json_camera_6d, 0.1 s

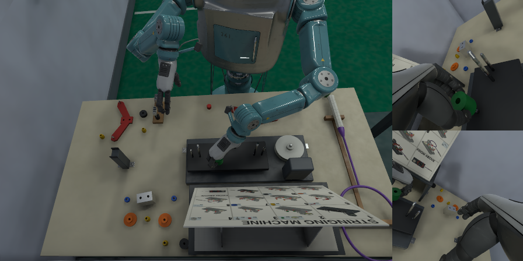R -81 -114 812, 9 47 88, -35 84 -41, 96, tips 15 -12 123, 21 106 124, 4 106 125. L 84 104 889, 7 48 88, 77 -59 26, 27, tips 15 -26 124, 24 -68 126, 6 -68 125. Base. Camera 972, -9 -47 -88
{"right": {"position": [-0.081, -0.114, 0.812], "rotation": [0.934, 0.268, -0.235, -0.345, 0.842, -0.414], "gripper": 0.096, "thumb": [0.015, -0.012, 0.123], "index": [0.021, 0.106, 0.124], "middle": [0.004, 0.106, 0.125]}, "left": {"position": [0.084, 0.104, 0.889], "rotation": [-0.638, -0.654, 0.406, 0.767, -0.588, 0.257], "gripper": 0.027, "thumb": [0.015, -0.026, 0.124], "index": [0.024, -0.068, 0.126], "middle": [0.006, -0.068, 0.125]}, "base": [0.000, 0.000, 0.000]}

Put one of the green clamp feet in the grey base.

{"right": {"position": [-0.081, -0.113, 0.812], "rotation": [0.935, 0.267, -0.235, -0.345, 0.842, -0.415], "gripper": 0.096, "thumb": [0.015, -0.012, 0.123], "index": [0.021, 0.106, 0.124], "middle": [0.004, 0.106, 0.125]}, "left": {"position": [0.086, 0.113, 0.905], "rotation": [-0.638, -0.658, 0.400, 0.767, -0.584, 0.264], "gripper": 0.012, "thumb": [0.017, -0.041, 0.120], "index": [0.022, -0.059, 0.124], "middle": [0.006, -0.062, 0.123]}, "base": [0.000, 0.000, 0.000]}
